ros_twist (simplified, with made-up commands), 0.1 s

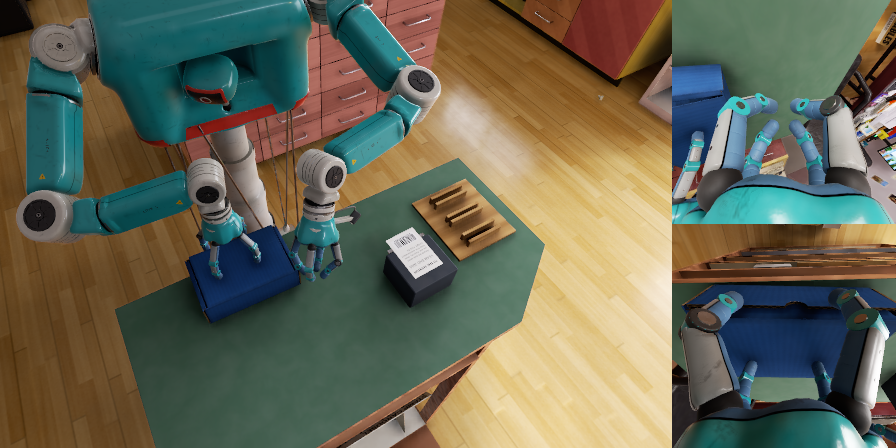R 383 -109 78, 11 0 -99, 67 74 8, 109, tips 0 -61 122, 64 0 122, 0 62 122, -60 0 123. L 537 27 139, 39 -27 -88, 62 79 4, 23, tips 0 19 121, 18 0 120, 0 -17 120, -17 0 120. Base. Camera 954 -132 918, -53 26 -81, 43 90 1

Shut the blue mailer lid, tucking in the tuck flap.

right_twist: {linear: {x: -0.014, y: -0.002, z: -0.032}, angular: {x: -0.01, y: 0.03, z: 0.00}}
right_gripper: {position: 0.090}
right_thumb: {thumb_x: 0.000, thumb_y: 0.000, thumb_z: 0.000}
right_index: {index_x: 0.000, index_y: 0.000, index_z: 0.000}
right_middle: {middle_x: 0.000, middle_y: 0.000, middle_z: 0.000}
right_ring: {ring_x: 0.011, ring_y: 0.000, ring_z: 0.001}
left_twist: {linear: {x: 0.000, y: 0.000, z: 0.000}, angular: {x: 0.00, y: 0.00, z: 0.00}}
left_gripper: {position: 0.036}
left_thumb: {thumb_x: 0.000, thumb_y: 0.000, thumb_z: 0.000}
left_index: {index_x: 0.000, index_y: 0.000, index_z: 0.000}
left_middle: {middle_x: 0.000, middle_y: 0.000, middle_z: 0.000}
left_ring: {ring_x: 0.000, ring_y: 0.000, ring_z: 0.000}
cmd_vel: {linear: {x: 0.000, y: 0.000}, angular: {z: 0.00}}
